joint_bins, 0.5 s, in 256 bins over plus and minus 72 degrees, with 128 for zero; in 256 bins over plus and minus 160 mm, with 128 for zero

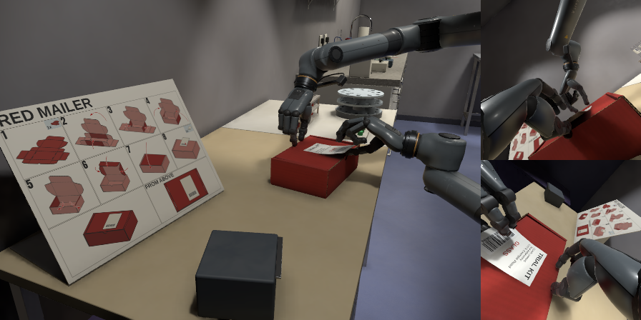R joints 72 43 -74 89 100 -50 -31, 593 9 90, 0 -1 -100, 13 99 -1, 17, tips 17 23 123, 26 70 125, 6 44 75, -13 41 67. L joints -13 18 -52 110 -94 -56 93, 450 21 105, 83 8 -55, -55 -4 -83, 24, tips 17 -24 124, 25 -65 125, 6 -65 125, -13 -41 66. Torso joints 688. Base. Camera 185 910 404, 51 -78 -36, -84 -55 -1

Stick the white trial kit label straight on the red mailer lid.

127 136 127 144 122 131 138 45 128 128 128 128 124 127 128 128 128 128 128 128 121 165 150 148 134 140 151 113 128 135 127 129 123 128 128 123 128 128 128 128 128 128 128 128
